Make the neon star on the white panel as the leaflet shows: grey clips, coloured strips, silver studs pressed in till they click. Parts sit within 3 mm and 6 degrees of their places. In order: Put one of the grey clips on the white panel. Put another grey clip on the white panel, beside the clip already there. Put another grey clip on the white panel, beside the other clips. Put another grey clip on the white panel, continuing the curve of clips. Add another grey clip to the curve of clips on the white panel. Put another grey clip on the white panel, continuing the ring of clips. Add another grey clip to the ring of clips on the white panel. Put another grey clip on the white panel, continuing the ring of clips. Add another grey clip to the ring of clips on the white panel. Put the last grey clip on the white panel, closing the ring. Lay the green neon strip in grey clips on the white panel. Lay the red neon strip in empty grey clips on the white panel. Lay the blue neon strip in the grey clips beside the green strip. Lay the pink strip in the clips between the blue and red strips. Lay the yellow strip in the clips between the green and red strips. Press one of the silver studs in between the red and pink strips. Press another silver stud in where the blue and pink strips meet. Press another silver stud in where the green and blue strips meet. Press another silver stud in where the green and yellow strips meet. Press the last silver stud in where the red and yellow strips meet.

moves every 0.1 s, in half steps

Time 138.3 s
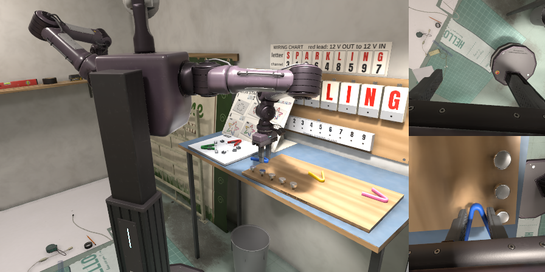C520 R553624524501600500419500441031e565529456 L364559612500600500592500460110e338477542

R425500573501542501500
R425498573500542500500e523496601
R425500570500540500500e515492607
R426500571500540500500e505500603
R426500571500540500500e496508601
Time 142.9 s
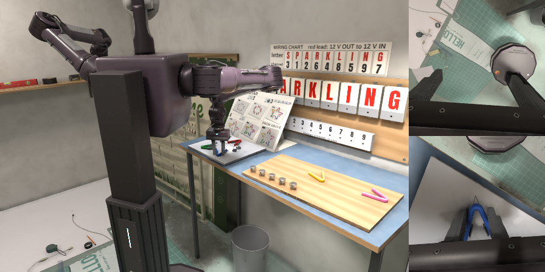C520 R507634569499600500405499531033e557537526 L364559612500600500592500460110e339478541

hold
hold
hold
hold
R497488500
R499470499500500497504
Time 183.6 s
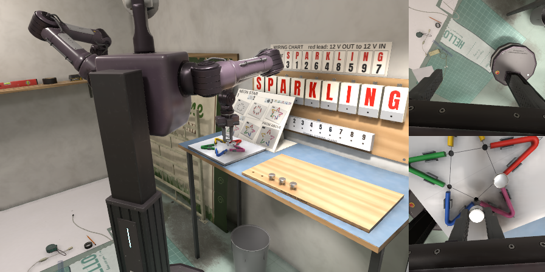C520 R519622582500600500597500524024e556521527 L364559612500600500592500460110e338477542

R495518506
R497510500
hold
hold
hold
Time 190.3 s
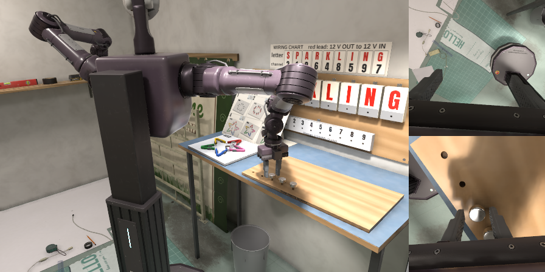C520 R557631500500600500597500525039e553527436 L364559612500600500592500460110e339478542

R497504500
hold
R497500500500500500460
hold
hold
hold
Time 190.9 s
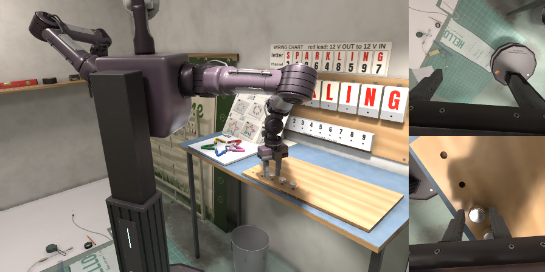C520 R557631500500600500597500525031e553527436 L364559612500600500592500460110e339478542

hold
hold
hold
hold
R497480500
R496460502
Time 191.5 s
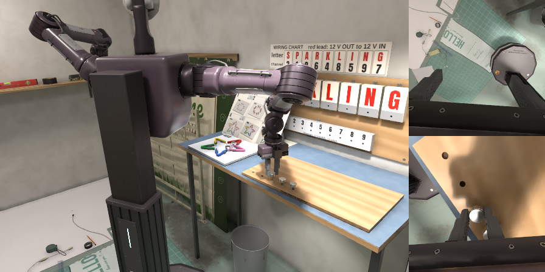C520 R557628500500600500597500525025e553527435 L364559612500600500592500460110e339478542

R487450515
R478450531
R466462550
R458478569
R450492584
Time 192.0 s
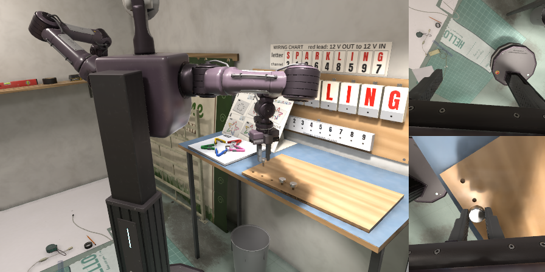C520 R550618513500600500597500525025e559528443 L364559612500600500592500460110e339478542

R442498593
R439500593
R439500593
R439500593e522508621
R438500595e512490623
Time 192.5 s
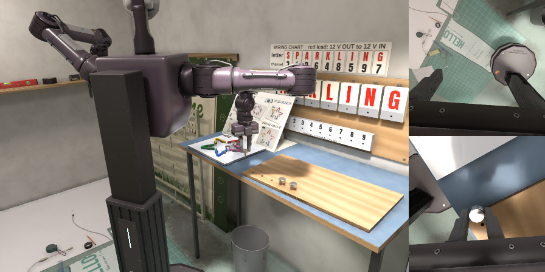C520 R534618539500600499597500525025e570532478 L364559612500600500591500460110e339478542

R441500594e499478622
R441500594e485466620 Le501498499
R439500593e472456617
R442500593e463464606
R442500593e456480595
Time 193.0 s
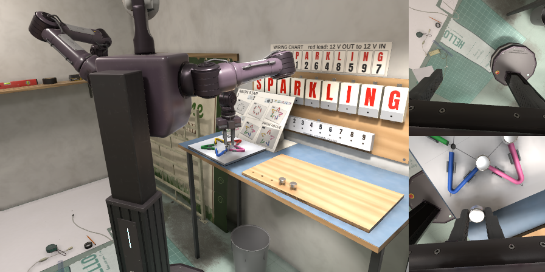C520 R518618566500600499597500525025e564523514 L364559612500600500592500460110e339478542

R442500590e449478588
R447500584e451484574
R454504574e457500558
R462514555
R473524537
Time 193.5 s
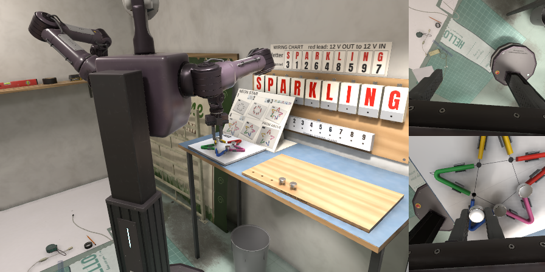C520 R506620585500600499597501525025e550521535 L364559612500600500592500460110e339478541

R484524521501502499500
R493520507
R497512503
hold
hold
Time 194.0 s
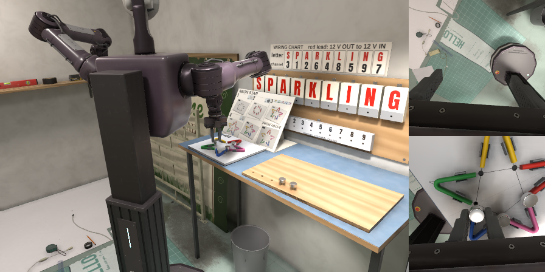C520 R505623588500600500597500524025e547523538 L364559612500600500592500460110e339478541

R496510496
R493520493
R494524495
R496522499
R497518500
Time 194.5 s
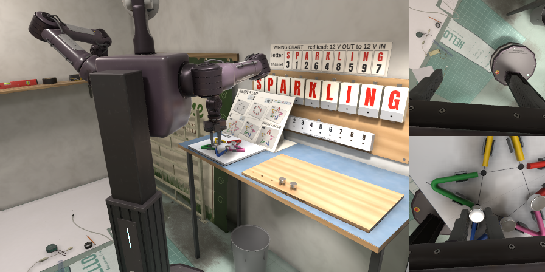C520 R504628587500600500597500524025e546526539 L364559612500600500592500460110e339478541

R499516499
R497518497
R497518500
R496516499
R496520499
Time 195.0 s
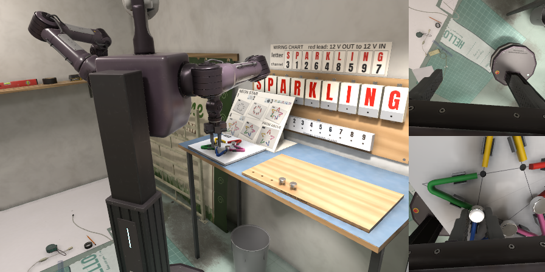C520 R505631587500600500597500524025e546527539 L364558611500600500591500460110e339478542

hold
hold
R497512497
R497504497
hold
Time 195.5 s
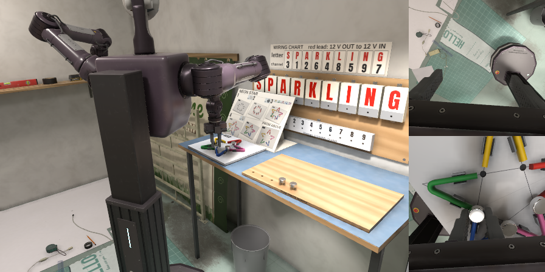C520 R505631587500600500597500524025e546528539 L364559612500600500592500460110e339478542

hold
R496502499
hold
R496502499500500500511
hold
hold
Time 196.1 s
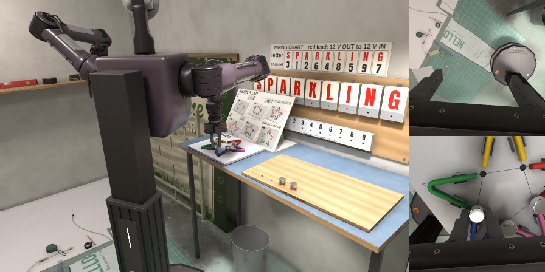C520 R505631587500600500597500524029e546527539 L364559612500600500592500460110e339478541

hold
hold
hold
R499498499
R499482499
R500464497500500500504
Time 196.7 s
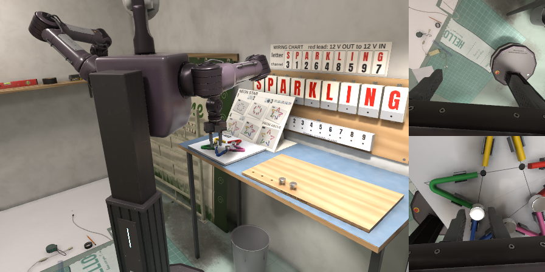C520 R505628587500600500597500524036e546527539 L364559612500600500592500460110e339478541

R505462486
R515470468
R529484449
R540496431
R549500418e556490419
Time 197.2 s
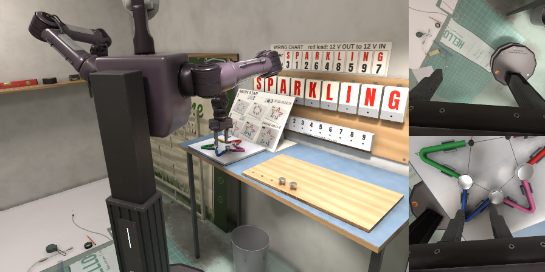C520 R511623576500600500597500524040e555523529 L364559612500600500592500460110e339478541

R551500409e555490407
R552500405
R554502406
R555502407
R555500407
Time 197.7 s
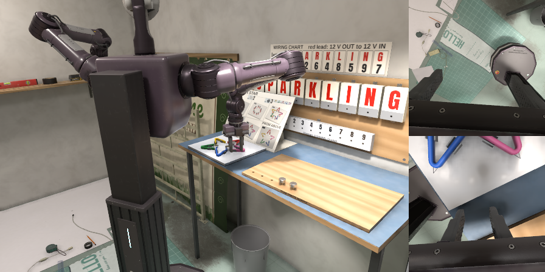C520 R529622548500600500597500524040e568522501 L364559612500600500592500460110e339478541

R554500406
R554502406
R554502406
R551500406
R551500406e453536354
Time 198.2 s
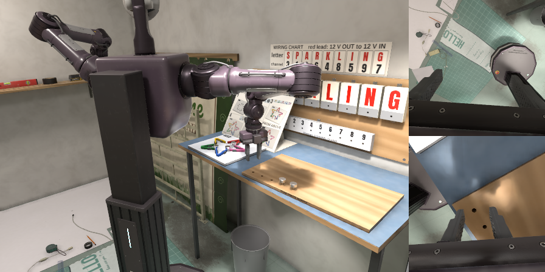C520 R544622522500600500597500524040e567530462 L364559612500600500592500460110e339478542

R554500406e441518365
R555502404e433496379
R557502406e433476401
R551500415e439462424 Le500496500
R544498426e449464447
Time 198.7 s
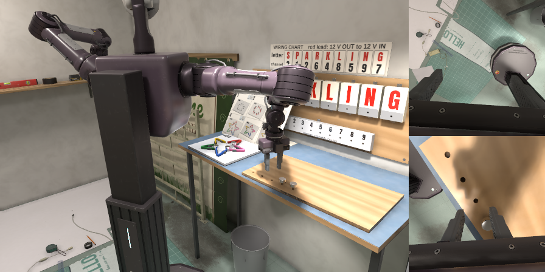C520 R558623500500600500597500524040e550527432 L364559612500600500592500460110e339477542

R532498443e459480461
R523500462e472494475
R511510478
R504514490
R499510499
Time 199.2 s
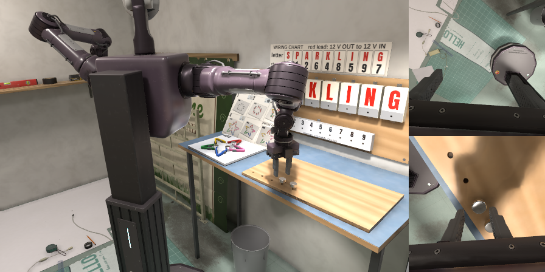C520 R564624490500600500597500524040e544524426 L364559612500600500592500460110e339478542

hold
R496500499
hold
R497502500
R500514503
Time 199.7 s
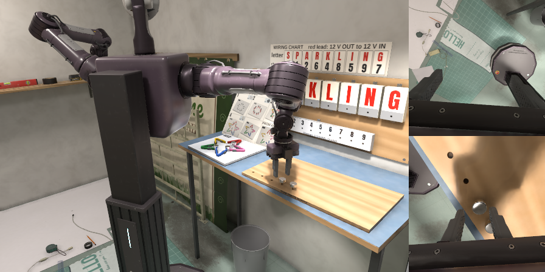C520 R564625490500600500597500524040e544524427 L364559612500600500592500460110e339478542

R503526503
R503528503500498500500
R501522501
R499512499
hold
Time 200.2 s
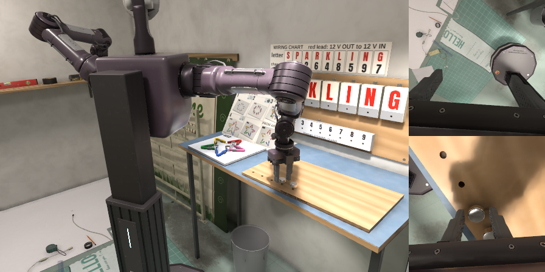C520 R565631490500600500597500525040e547525429 L364559612500600500592500460110e339478542

hold
R497500500500500500460
hold
hold
hold
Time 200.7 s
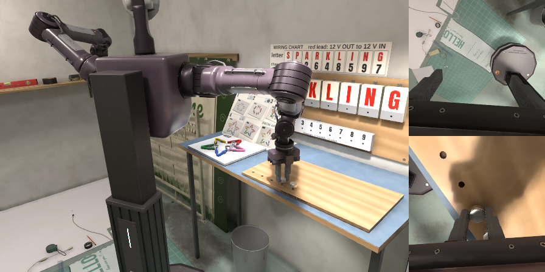C520 R565631491500600500597500525025e547525429 L364559612500600500592500460110e339478542

hold
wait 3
R496480499
R496460502
R488450516e492504491
R479450532e509498508
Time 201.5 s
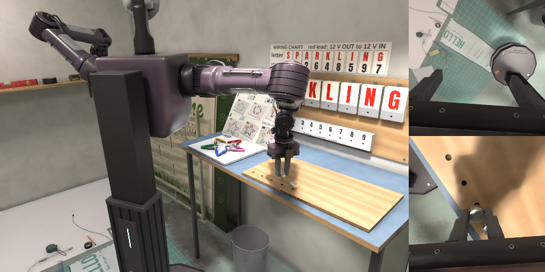C520 R564623492500600500597500525025e545525428 L364559612500600500592500460110e339478542

R471462551e530492529
R460480569e548492551
R454492582
R450498587
R452500588
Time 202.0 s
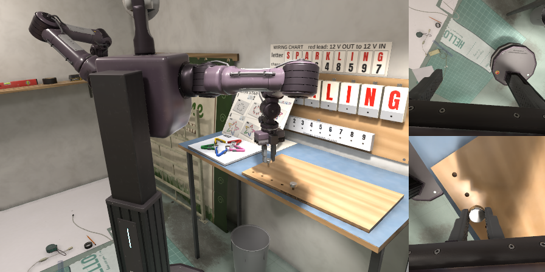C520 R556618509500600499597500525025e559526443 L364559612500600500592500460110e339478542

R452500588
R450500587
R450500587
R450500587e525516602
R449500588e516508602
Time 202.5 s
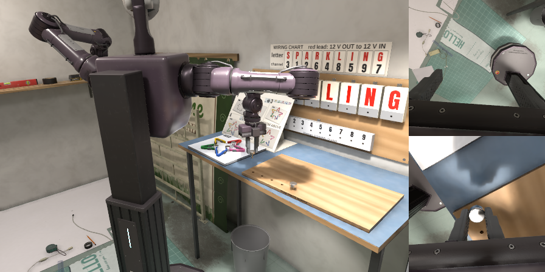C520 R541618535500600499597500525025e570533473 L364559612500600500592500460110e339478542

R450500587e508494603
R449500585e499478603
R450498587e491470601
R450500587e481464598 Le501496501
R451502585e471458597
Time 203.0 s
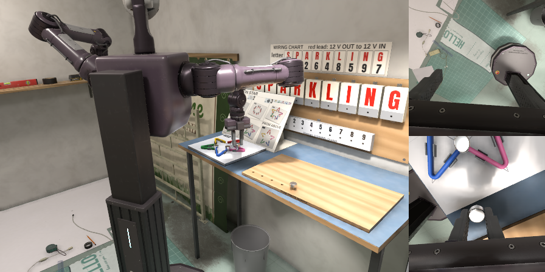C520 R528618560500600499597500525025e568527505 L364559612500600500592500460110e338478542

R451500585e466470587
R451498585e460476582
R451500585e454482577
R452500588
R451500585
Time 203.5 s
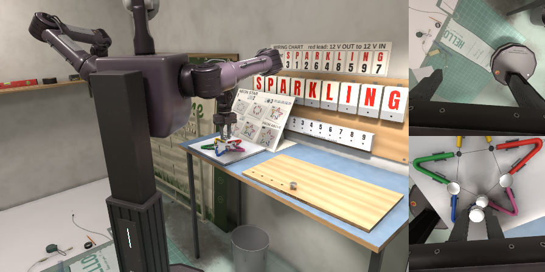C520 R515618584500600499597500525025e554521530 L364559612500600500592500460110e339478541

R455500581
R459504573503502500500
R465514557
R476524540
R487524521
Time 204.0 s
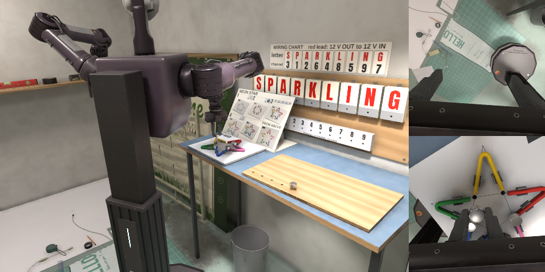C520 R506621602500600500597500524025e540524544 L364559612500600500592500460110e339478541

R493520507
R496512502
R497504500
hold
hold
R496510496
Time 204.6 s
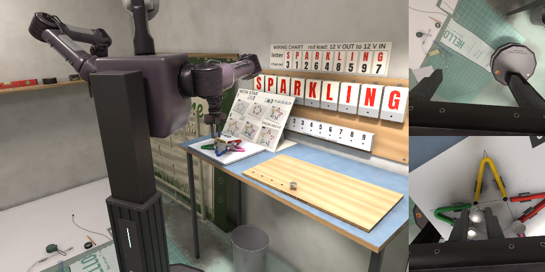C520 R505623603500600500597500524025e539526545 L364559612500600500592500460110e339478541

R494520495
R496524496
R496520499
R496518499
R497518500
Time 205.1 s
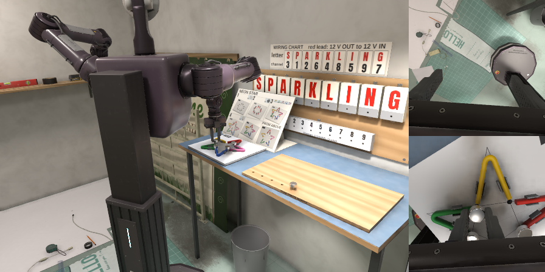C520 R505629602500600500597500524025e538529546 L364559612500600500592500460110e339478541

R499518499
R499516499
R499516499
R499522499
hold
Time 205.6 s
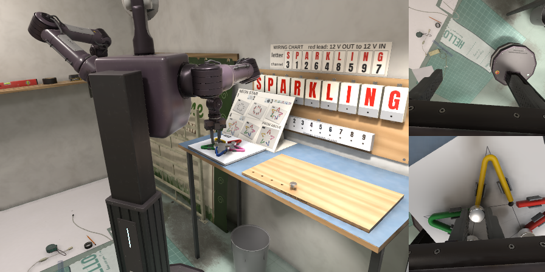C520 R505631602500600501597500524025e538530546 L364559611500600500591500460110e339478542

hold
R497512497
R497504497
R497502497
hold
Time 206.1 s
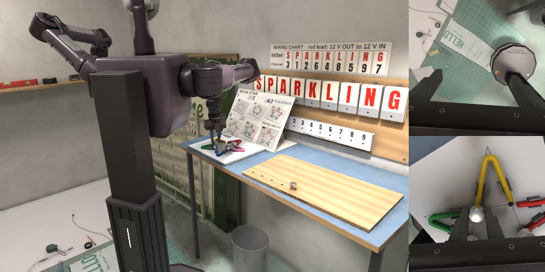C520 R505631602500600501597500524025e538530546 L364559612500600500592500460110e339478542

hold
hold
R497502497497500500511
hold
hold
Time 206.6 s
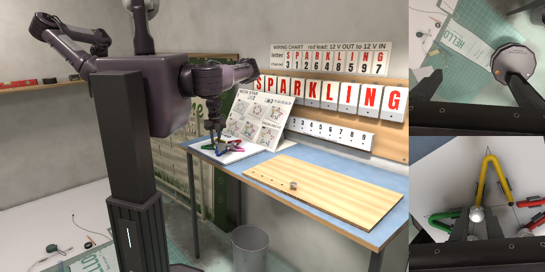C520 R505631602501600500597499524025e537530546 L364559612500600500592500460110e339478541

hold
hold
hold
R499496501
R497480500
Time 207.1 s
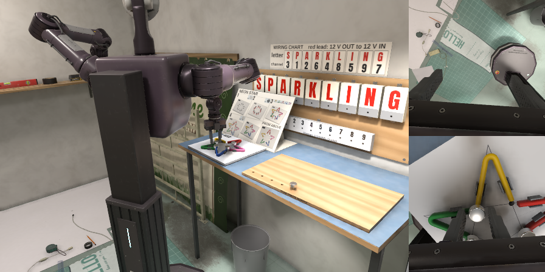C520 R505631602500600499597500524036e537530546 L364559612500600500592500460110e339478541

R499464499500500500504
R505464486
R514472467
R526484446
R535494430
